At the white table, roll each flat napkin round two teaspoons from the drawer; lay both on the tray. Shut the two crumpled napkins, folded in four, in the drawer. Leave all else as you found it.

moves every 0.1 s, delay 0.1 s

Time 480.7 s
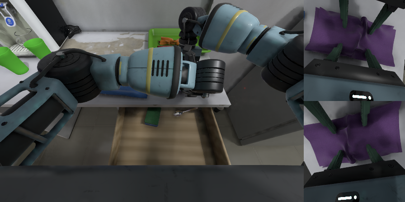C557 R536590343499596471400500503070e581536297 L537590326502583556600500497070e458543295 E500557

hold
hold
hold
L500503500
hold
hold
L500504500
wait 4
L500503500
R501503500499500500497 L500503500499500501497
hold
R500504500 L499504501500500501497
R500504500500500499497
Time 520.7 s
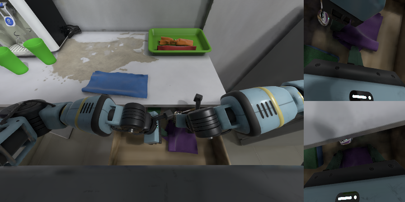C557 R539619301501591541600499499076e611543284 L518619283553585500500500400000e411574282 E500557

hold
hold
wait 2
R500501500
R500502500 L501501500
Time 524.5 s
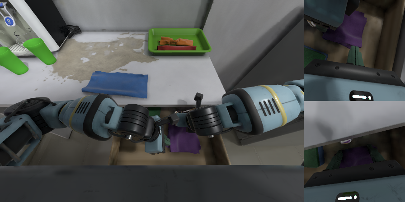C557 R539616300500593538600500499076e612541283 L517605273549586491499490401015e414570285 E500557

R500490501 L492478508496504503540e497479508
R500497500e505509496 L498493502499501501540
Re505517495 L500500500500500500500
R501496500499500500497e503510496 L496493504499502501500
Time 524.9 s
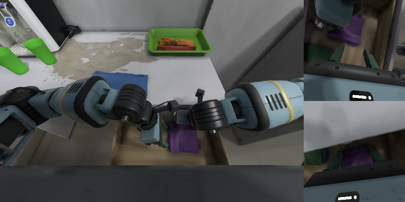C557 R539613300500593536600500499076e613544282 L515600275547587486496487401069e413565287 E500557

R500486500498500500500 L488477512497505503500
R499479500497500500497 L482466516496507504500
R498475500496500500500 L481463518496508505500
R497475500496500500500 L481468519497510505500
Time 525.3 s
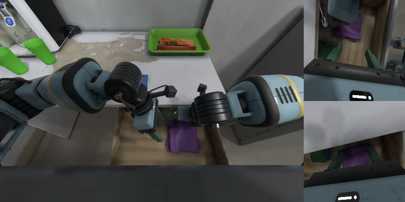C557 R539605300500595532600500499070e614540282 L508587281540589478487481403069e411556290 E500557

R497475500496500500500 L480477520500512503500
R497476500496500500500 L480486522502514502500
R496475500496500500500e497483502 L480490523504515501500
R496475500496500500500e497482502 L481492523504515501500
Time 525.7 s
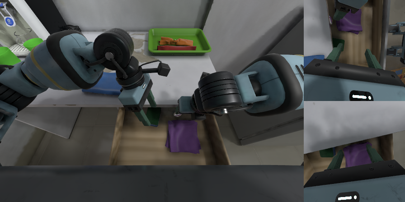C557 R537594300500596527600500499070e614533282 L499579291532591473468483407069e409550290 E500557

R497475500497500500500 L480494523504515501500
R496477501497500500500 L480493524505515501500
R492480502 L480493524505516501500
R487484503 L480493523504516501500
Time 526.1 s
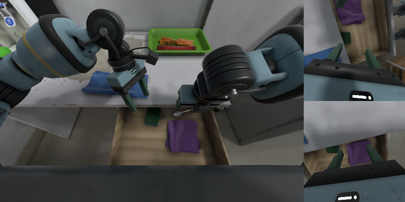C557 R535584300500597523600500499070e612528283 L490576301524593472447489416069e408546291 E500557

R481490504502501500500 L480493523504515501500
R477494506503501500500 L481494523504515501500e499488501
R475495507504501500500 L482497524503516500500e499484501
R476495507505501500500 L485499523502516500500e500483501
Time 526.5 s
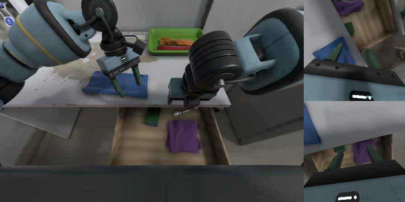C557 R525580303500596526600500498070e602525289 L482574312517594472428492431069e407541291 E500557

R476496506505500500500 L487501522502516499500e504484503
R476496506504500500500 L488502522502516499500e504488502
R475495507504500500500 L487502523501516499500e506492502
R475495507504500500500 L487502522501516499500e508490503
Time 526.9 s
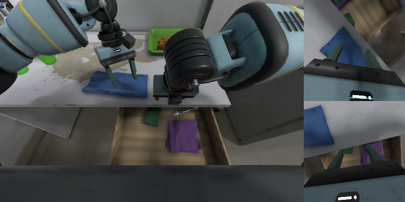C557 R514578306501594533600500497070e591523293 L476574322511595470413495450069e409536292 E500557

R476496507504500500500 L488502522501516499500e509487503
R476496507504501500500 L488501522502516499500e509486503
R476498508504500500500 L487502523502516498500e509489503
R476500509504500500500 L487502523501516498500
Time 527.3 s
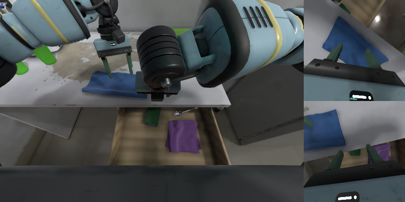C557 R503576309501592538600500497070e579522296 L471575332506595470404498473069e413530293 E500557

R476500511504500500500e478497503 L488502523501516499500
R476500511504500500500e477496502 L489505521501515499500e515495504
R477500510504500500500 L490510518501513500500e514495503
R476501510504500501500 L491514515501511500500e512501503
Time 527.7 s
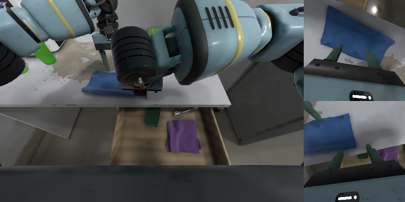C557 R493576314502590544600500497070e568521297 L466577341501595470400499496069e420529295 E500557

R476502511503500501500 L495516511501507500500
R476501511504500500500 L497513506501504500500
R477500510504500500500 L499506502
R477500510504499500500
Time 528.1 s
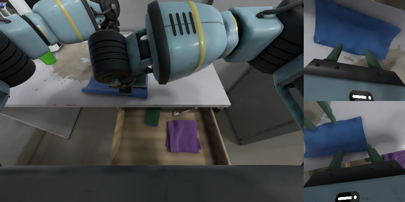C557 R482577318502588548600500496070e558522297 L464582344499596471400500503069e422531296 E500557

R477501511504499500500
R477502511504500500500
R477503510503500500500e477508497
R480505508503500500500e480509497
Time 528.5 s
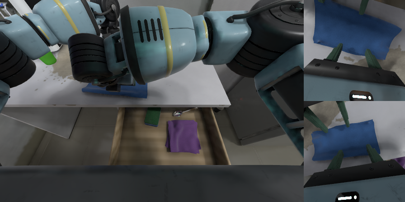C557 R472578323502585553600500497070e548524295 L464582344499596471400500503069e422531296 E500557

R482507507
R485507506502500501500
R488506505e489509498
R492504503502500500500e493512499
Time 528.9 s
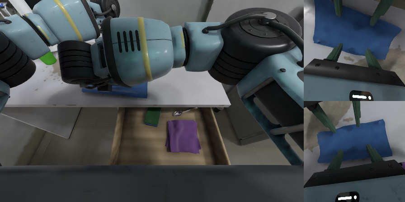C557 R465581326502584555600500496070e541527294 L464582344499596471400500503069e422531296 E500557

R494503502e494510499
R496502502e497506499
Re500505500
hold
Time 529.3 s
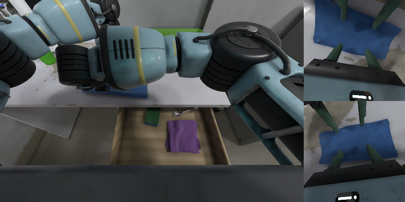C557 R464582327502583556600500496070e539531294 L464583344499596471400500503069e422531296 E500557

hold
hold
hold
R500502499 L500502500
R500505499 L500505499
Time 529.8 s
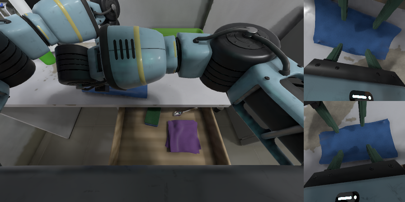C557 R464581327502583556600500497070e540531294 L464582344499596471400500503069e422531296 E500557

R500508498 L500508497
R500510497 L501510497
R500512496 L501510497
R500512497500499500500 L500510496
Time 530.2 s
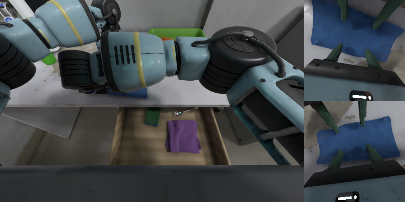C557 R464585326502583556600500496070e539533294 L465586343499596471400500503069e421533296 E500557

R500509498 L500508497
R501506499 L501506498
R501503499 L501503499500501500500
hold
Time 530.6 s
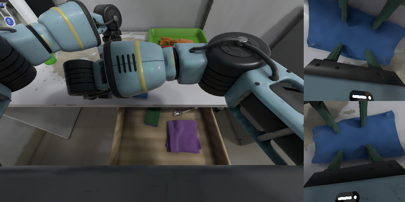C557 R464589325501583556600500497070e540535294 L465589342499596471400500503069e420535295 E500557

hold
hold
R500501500 L500501500
R500502501 L500503500
R500503501 L500504500
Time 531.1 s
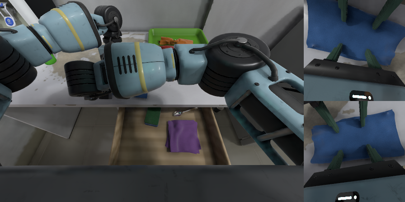C557 R464589325501583556600500497070e540535294 L465590342499596471400500504069e420535295 E500557

R500503501 L500504500
R500503501 L500504500
L499505500
R500504501 L499506500
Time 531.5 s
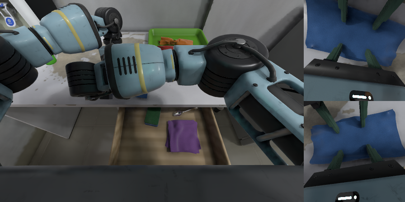C557 R464590325501583556600500497070e539535294 L465590342499596471400500504069e420535296 E500557

R500504501499500500497 L500505500499500501497
hold
R500503501500500500497 L499505500500500500497
L498505500500500500497
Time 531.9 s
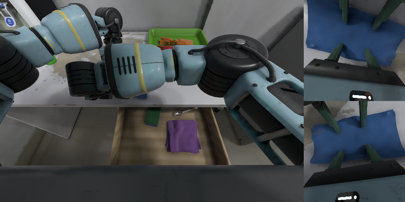C557 R464590325502583556600500497065e539535294 L465590342499596471400501504065e420535296 E500557

R499504501499500500497 L499504500
R500504501499500500500
R500503500500500500497 L499505500500500501497
L499505500500500501497
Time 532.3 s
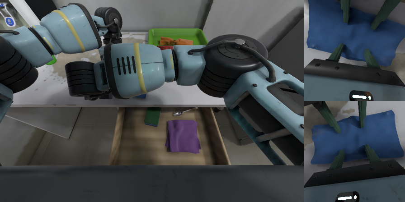C557 R464590325502583556600500497059e539535294 L465590342499596471400500504061e420535296 E500557

R500504501499500500497 L499504500499499500497
hold
R500503500499500500497 L499504500500500501497
hold
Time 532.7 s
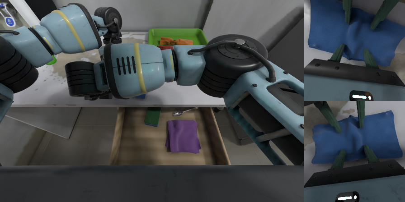C557 R464590325502583556600500497053e539535294 L465590342499596471400500503055e420535296 E500557

R500504501500500500497 L499505500500500500497
hold
R500504500499500500497 L499504499499500501497
hold
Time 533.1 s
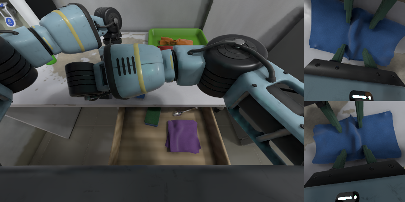C557 R464590325502583556600500497047e539535294 L465590342499596471400500503049e420535296 E500557

R501503501499500500497 L500505500500500500497
L499505500500500500500
R500504501
L499504500
R500504500500500500497 L499504500499500501497
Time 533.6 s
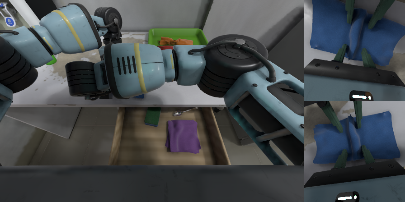C557 R464590325502583556600500497045e539536294 L465590342499596471400500503046e420535296 E500557

L499505500
R500503500499500500497 L499505500500500500497
R500504501
R500504501500500500497 L499504500500500501497
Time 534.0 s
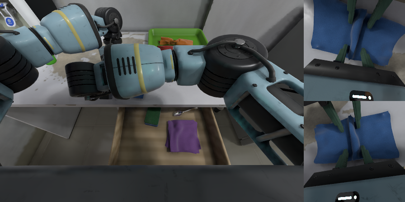C557 R464590325502583556600500497039e539536294 L465590342500596471400501504040e420535296 E500557

hold
R500503500499500500497 L500505500499500500497
hold
R500504501499500500497 L499505500500500501497
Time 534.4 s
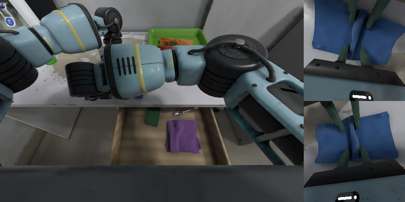C557 R464590325502583556600500497033e539536294 L465590342499596471400500504035e420535296 E500557

hold
R500504501500500500497 L499504500500500500497
hold
R500504500
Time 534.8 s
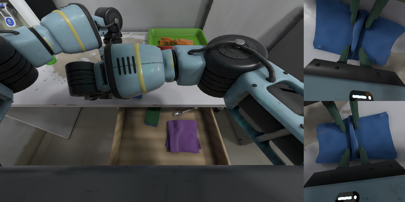C557 R464590325502582557600500497027e539536294 L465590342499596471400500504029e420535296 E500557

L499505500
hold
hold
hold
hold
hold
L499504500
hold
R500503500
L499505500
R500504501
hold
L499504500
hold
L499505500
R500503500
hold
R500504501
hold
L499504500
hold
hold
L499505500
R500503500
hold
R500504501
hold
L499504500
hold
L499505500
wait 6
R500503500
L499504500
R500504501
hold
L499505500
hold
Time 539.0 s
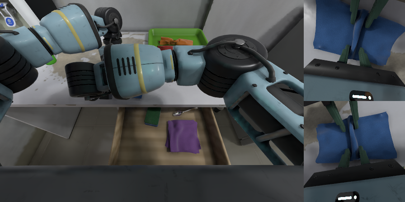C557 R464590325502582557600500497027e539536294 L465590342499596471400500504029e420535296 E500557

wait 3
R500503500499500500497 L499505500499499501497
hold
R500504501499500500497 L499504499500500500497
hold
L499505500499500500497
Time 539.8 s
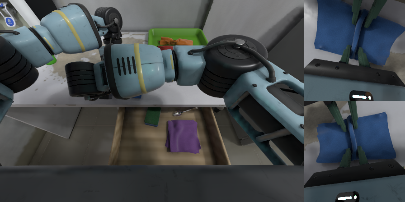C557 R464590325502583556600500497022e539536294 L465590342499596471400500503024e420535296 E500557

L500505500499500501500
R500503501500500500497 L500505500500500501497
hold
R500504501499500500497 L499504500500500500497
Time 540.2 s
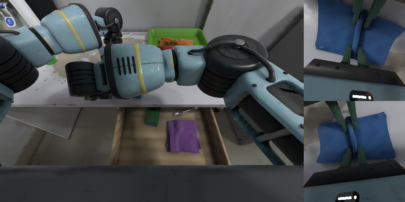C557 R464590325502583556600500497019e539536294 L465590342499596471400500503019e420535296 E500557

hold
R501504500500500499497 L499505500499500500497
hold
R500504501499500500497 L499505500500500501497
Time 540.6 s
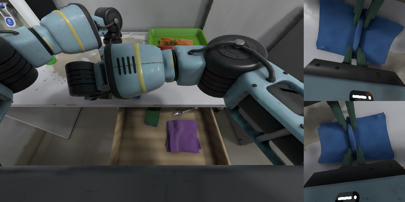C557 R464590325502582557600500497013e539536294 L465590342499596471400500504014e420536296 E500557

hold
R501503500499500500497 L499504500500500500497
hold
R500504501 L499505500499500500497
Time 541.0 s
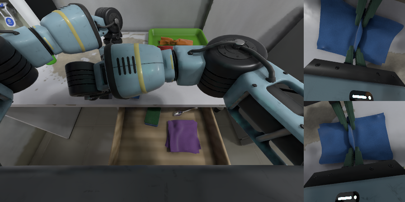C557 R464590325501583556600500497006e539536294 L465590342499596471400500504008e420535296 E500557

hold
R500504500500500500497
L499504500
L499504500500500501497
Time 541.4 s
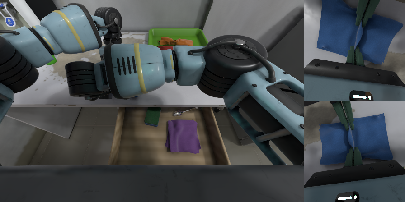C557 R464590325501582557600501497003e539536294 L465590342499596471400500504003e420536296 E500557

L499505500
hold
R501504501499500499506 L499505500500500500506
hold
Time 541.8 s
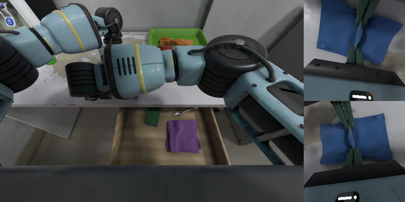C557 R464590325501582557600500497003e539536294 L465590342499596471400500504003e420535296 E500557

hold
hold
L499504500
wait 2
R500501500 L499502500
R500497500 L499498500
R500491500 L499492499
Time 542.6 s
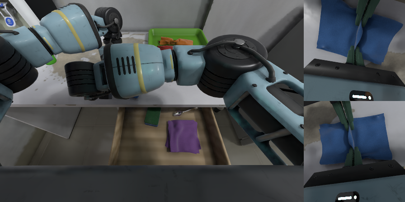C557 R464589325502583556600500497003e539535294 L465590342499596471400500504003e420535295 E500557

R501485499 L500486499
R501481499 L500480499
R500478499 L500478498
R500476499e501492500 L500476498499499500500
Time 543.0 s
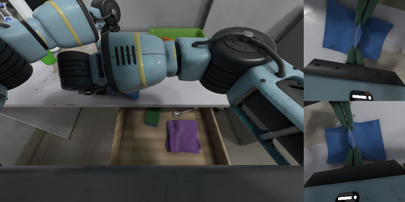C557 R464581325502583556600500497003e540531294 L465582341499596471400500504003e419531295 E500557

R500475499e502494500 L500474498
R501474498500499500500e502489500 L500474497500499500500e499482498
R502474496500498500500 L500474496500498500500e498478497
R503474494500496500500 L500474494500495500500e495482496
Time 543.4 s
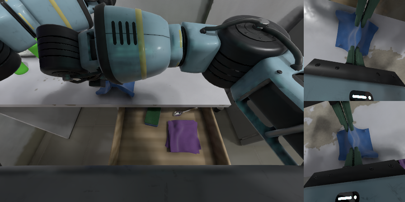C557 R464570323501583556600500499003e541527294 L465571340499596471400500502003e419524294 E500557

R504475493500495500500 L500475493499494500500e495481495
R504478493499494500500 L501477493499494500500e495481495
R505480493500493500500 L502480492500493500500e495484495
R506488494500493500500 L503489492500492500500
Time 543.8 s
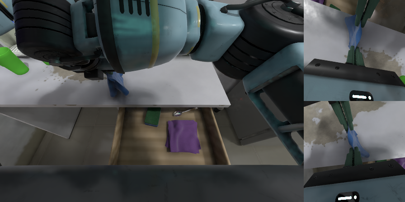C557 R466560320496583556600500508003e545521295 L465561337502595470400499492003e417516292 E500557

R508495495499492500500 L504494492500491500500
R509498495499491501500 L504498492499491500500
R509500494500491501500 L505499492499491500500
R509500495500491500500 L505500492500491501500
